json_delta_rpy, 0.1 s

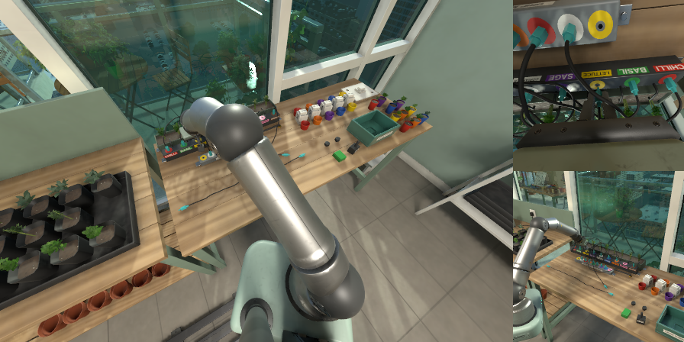R 525 559 88, 44 37 -82, -63 77 0, 13. Base. Head 11 56. Camera 2 164 664, 55 11 -83, 20 -98 0

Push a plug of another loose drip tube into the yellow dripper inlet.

{"arm": {"position": {"x": 0.0, "y": -0.7, "z": -0.6}, "grip": 0.00}}
